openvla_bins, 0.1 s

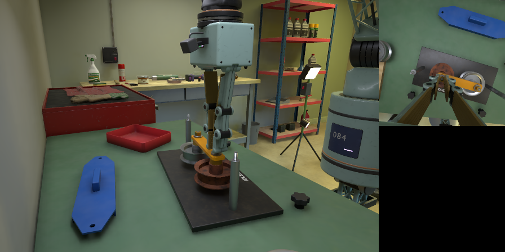R 62 32 564, 0 96 27, -42 -25 87, 15. Camera 314, 0 -96 -28

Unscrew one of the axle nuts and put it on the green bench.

128 128 128 128 127 128 38
